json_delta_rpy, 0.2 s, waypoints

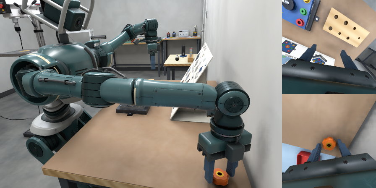R 646 -317 24, -1 0 -100, 86 51 -1, 53. L 358 269 168, 0 0 -100, -26 97 0, 80. Base. Camera 570 -701 395, -27 89 -37, 96 26 -7

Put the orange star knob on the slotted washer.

{"right": {"position": {"x": 0.0, "y": 0.4, "z": -5.2}, "grip": 0.12}, "left": {"position": {"x": 0.5, "y": -0.3, "z": 0.5}}, "base": {"forward": 0.6, "left": -0.2, "turn_left": 0.0}}
